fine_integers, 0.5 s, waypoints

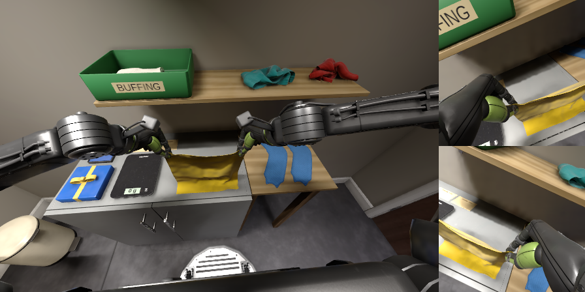R 396 -97 1023, -2 31 -95, 100 1 -1, 0, tips 13 39 125, 17 50 125, 6 45 63, -10 43 56, -22 42 51. L 401 131 1023, 0 -31 -95, -100 -1 1, 0, tips 14 -43 124, 16 -53 126, 6 -45 63, -10 -43 56, -22 -42 51. Base. Camera 101 -6 1381, 67 -5 -74, -8 -100 0
39618,-9661,102333,-20334,-20558,-3124,0,1252,3870,12520,1687,5043,12535,618,4486,6267,-1003,4336,5580,-2186,4180,5109,40132,13133,102274,20616,-20345,3228,0,1401,-4270,12412,1634,-5286,12592,647,-4492,6274,-966,-4295,5581,-2189,-4204,5065,0,0,0

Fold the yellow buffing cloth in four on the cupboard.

43978,-9672,97819,-20558,-21226,-4389,0,1624,5401,12038,1907,3752,12067,619,4456,6327,-1015,4364,5558,-2125,4102,5144,44681,13216,97686,20896,-21038,4395,0,1593,-5464,11988,1867,-3772,12000,647,-4467,6295,-976,-4317,5573,-2145,-4174,5086,-1,6,0
